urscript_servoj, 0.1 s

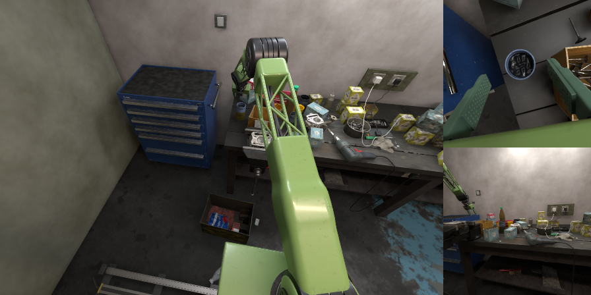R joints -15 66 66 -24 23 -140, 1159 259 214, 47 -4 -88, -9 -100 0, 84. Torso joints 878. Base. Camera 17 208 995, 64 11 -76, 17 -99 0
servoj([-0.2666, 1.1467, 1.1539, -0.4221, 0.4086, -2.4371])
rq_move(50)
set_torso([0.878])
set_base([0.000, 0.000, 0.0000])

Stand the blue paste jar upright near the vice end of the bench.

servoj([-0.2679, 1.1343, 1.1634, -0.4181, 0.4148, -2.4404])
set_base([0.000, 0.000, -0.0001])
